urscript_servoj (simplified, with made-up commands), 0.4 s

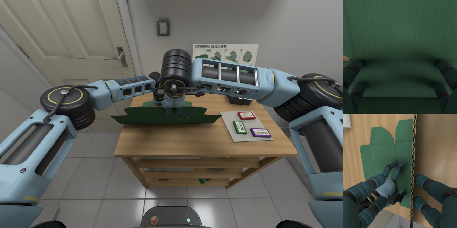R joints 98 21 -82 107 -108 96 84, 480 -12 184, 47 0 -88, -88 0 -47, 39, tips 19 -28 132, 19 28 131, -19 28 131, -19 -28 131. L joints 92 10 -106 58 -80 78 -43, 570 55 15, 0 0 -100, 0 -100 0, 104, tips 18 60 131, 19 -60 131, -19 -60 131, -19 60 131. Torso joints 664. Base. Head 0 47. Camera 132 -1 504, 68 0 -73, 0 -100 0
right: servoj([1.7029, 0.3706, -1.4290, 1.8734, -1.8874, 1.6771, 1.4633])
right: rq_move(166)
right: set_thumb([0.019, -0.028, 0.132])
right: set_index([0.019, 0.028, 0.131])
right: set_middle([-0.019, 0.028, 0.131])
right: set_ring([-0.019, -0.028, 0.131])
left: servoj([1.6127, 0.1675, -1.8561, 1.0149, -1.3889, 1.3543, -0.7488])
left: rq_move(18)
left: set_thumb([0.018, 0.060, 0.131])
left: set_index([0.019, -0.060, 0.131])
left: set_middle([-0.019, -0.060, 0.131])
left: set_ring([-0.019, 0.060, 0.131])
set_torso([0.664])
set_base([0.000, 0.000, 0.0000])
set_head([-0.0015, 0.8209])

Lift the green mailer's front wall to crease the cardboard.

right: servoj([1.7029, 0.3721, -1.4290, 1.8729, -1.8928, 1.6735, 1.4615])
right: rq_move(170)
right: set_index([0.019, 0.026, 0.130])
right: set_middle([-0.019, 0.026, 0.130])
right: set_ring([-0.019, -0.029, 0.131])
left: servoj([1.6043, 0.1689, -1.8596, 1.0156, -1.3921, 1.3456, -0.7558])
left: rq_move(23)
left: set_thumb([0.018, 0.059, 0.132])
left: set_index([0.019, -0.058, 0.131])
left: set_middle([-0.019, -0.058, 0.131])
left: set_ring([-0.019, 0.057, 0.133])
set_head([0.0007, 0.8199])
